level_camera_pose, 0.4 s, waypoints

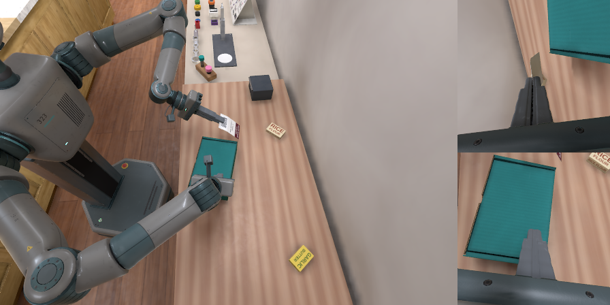R -30 743 334, 12 82 56, 99 -4 -16, 0. L -30 698 569, 85 53 -8, -53 85 5, 0. Base. Camera 878, 0 86 51, 100 0 0
R493686333512582556599496484000 L493675392585553492447585505000 B500500500

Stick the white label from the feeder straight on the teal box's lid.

R492686333 L480674356584553485448585510000
